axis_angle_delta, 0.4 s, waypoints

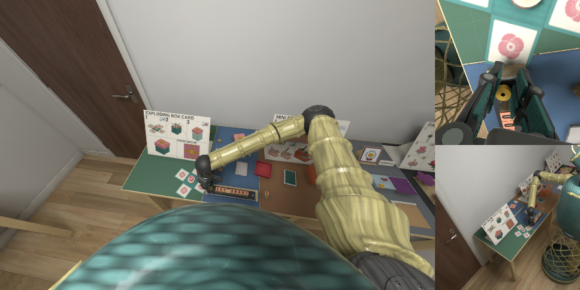R 452 62 46, -1 -1 -100, 84 -54 0, 22. Base. Camera 126 1 825, 62 1 -78, 2 -100 0

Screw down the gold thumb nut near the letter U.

position: 0.8 -0.9 0.0; rotation: 0.00 -0.01 -1.00 33.7; gripper: 3.2
base: 0.0 0.0 0.0
